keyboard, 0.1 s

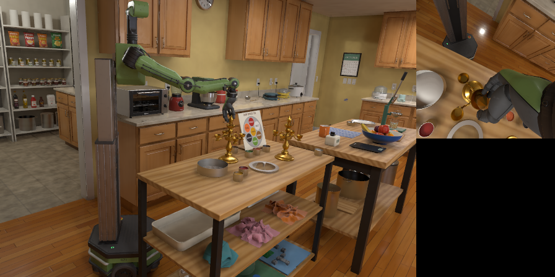R 163 366 1859, 34 82 -47, -49 58 65, 38, tips 15 20 124, 23 73 125, 6 73 125, -10 41 66. Base. Camera 640, 1 26 97, 100 -5 0

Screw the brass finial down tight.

> s1 q10 j1 x1
